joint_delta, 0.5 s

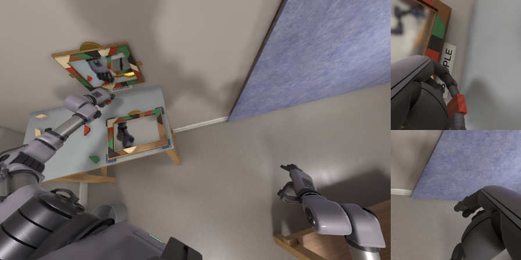R joints -7 56 128 -141 72 -148, 396 -305 140, 0 0 -100, 100 0 0, 96, tips 15 -12 123, 26 105 124, 5 106 125, -16 106 122, -40 102 103. L joints -17 64 80 46 -23 -8, 424 718 61, 13 41 -90, -99 13 -8, 13, tips 16 -26 108, 22 -63 110, 5 -45 62, -12 -43 56, -28 -40 51. Torso joints 528. Base. Head 25 67. Camera 213 25 757, 35 17 -92, 42 -91 0

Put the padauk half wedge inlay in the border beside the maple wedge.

R499502500501498501500 L476399668083239956487t502489496i499513493m500500500r500500500l500500500 B500500500 E500500
